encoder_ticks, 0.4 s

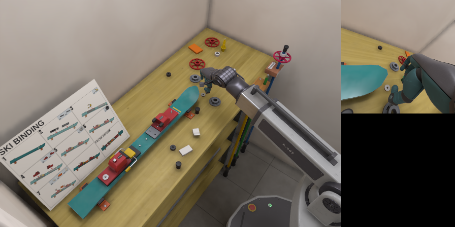R joints 31 97 73 -19 -54 31, 622 -385 85, 14 -9 -99, 55 -82 16, 25, tips 16 17 107, 16 79 105, 7 36 86, -8 32 79, -18 32 71. Torso joints 550. Base. Camera 456 515 1019, 21 -58 -79, -94 -35 0
2401,3147,73,1837,1436,2405,25,16,17,107,16,79,105,7,36,86,-8,32,79,-18,32,71,550,0,0,2048

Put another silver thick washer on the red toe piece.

2411,3109,108,1843,1362,2397,25,16,17,107,16,79,105,7,36,86,-8,31,78,-18,33,71,550,0,0,2048
